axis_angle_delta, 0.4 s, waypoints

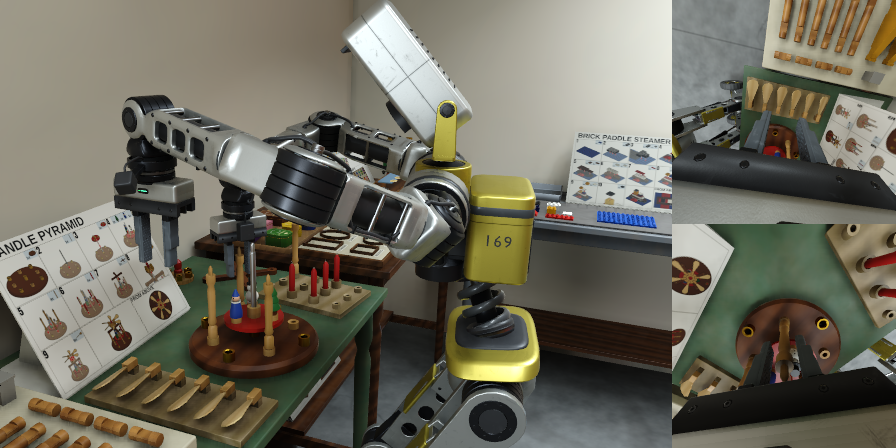R 461 -45 142, 0 0 -100, -71 -71 0, 32. L 445 341 309, 0 0 -100, 98 -18 0, 36. Base. Camera -2 1178 642, 19 -94 -29, -98 -21 2

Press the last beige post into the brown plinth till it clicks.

right position: 0.0 0.0 1.9; rotation: 0.12 -0.87 0.47 0.1
left position: 0.0 0.0 0.0
base: 0.0 0.0 0.0
